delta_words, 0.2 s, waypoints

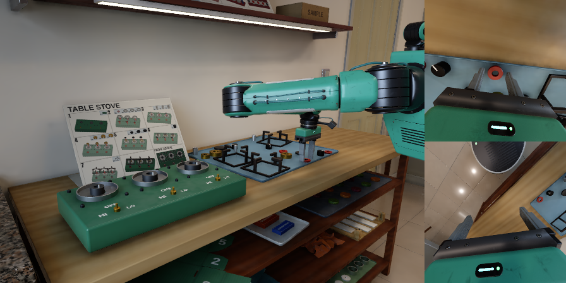R 776 86 1220, 0 100 0, -100 0 -8, 110. L 380 359 1177, 1 100 0, -77 0 -64, 50. Base. Camera 381, 0 24 97, 100 0 0

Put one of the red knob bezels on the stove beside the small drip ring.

R right 0 L down 4 tipaway 0 B500500500
